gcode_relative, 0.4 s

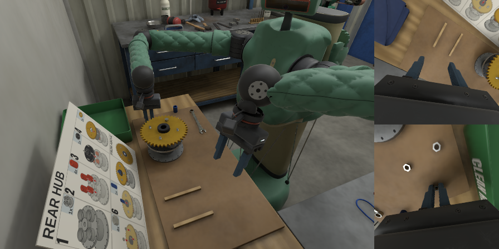R 685 -76 25, 0 0 -100, 94 -35 0, 12. L 626 396 191, 30 5 -95, 16 -99 0, 60. Camera 883 673 616, -35 -69 -63, -88 47 -1

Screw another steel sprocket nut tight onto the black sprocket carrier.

T1 G91 G1 X0.6 Y0.0 Z12.2 A-0.1 B0.1 C3.2 S0.4
